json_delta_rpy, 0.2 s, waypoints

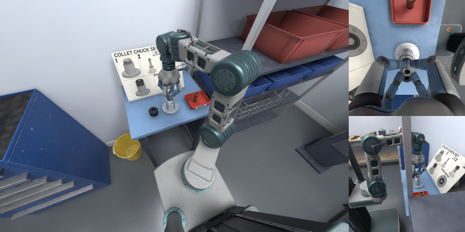R 479 -17 136, 0 0 -100, -72 70 0, 27, tips 0 -21 156, 23 0 156, 0 24 157, -23 0 156. Camera 8 137 602, 54 -21 -81, -36 -93 0

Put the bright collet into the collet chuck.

{"arm": {"position": {"x": 0.1, "y": 0.0, "z": -23.1}, "rotation": {"roll": 0.0, "pitch": -0.1, "yaw": 0.0}, "grip": 0.08, "thumb": {"thumb_x": 0.0, "thumb_y": 27.8, "thumb_z": -16.9}, "index": {"index_x": -39.9, "index_y": 0.0, "index_z": -28.9}, "middle": {"middle_x": 0.0, "middle_y": -42.8, "middle_z": -30.9}, "ring": {"ring_x": 40.8, "ring_y": 0.0, "ring_z": -29.9}}}
